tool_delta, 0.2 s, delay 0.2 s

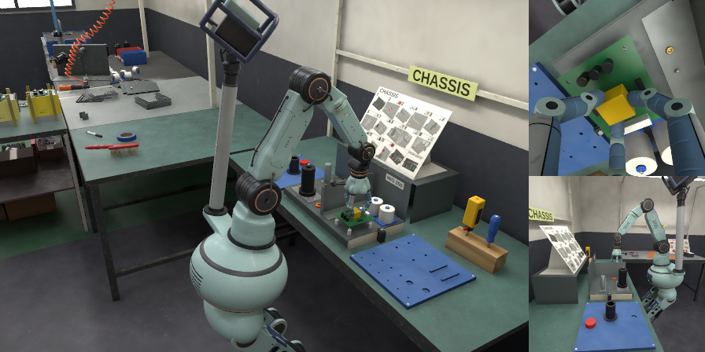R 347 860 1416, 0 100 0, 54 0 84, 30, tips 0 -24 146, 18 10 145, -20 12 146. Base. Camera 961, 0 45 89, 100 0 0

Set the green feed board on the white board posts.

R500501506502498500485t500526486i474484482m529478478 B500500500
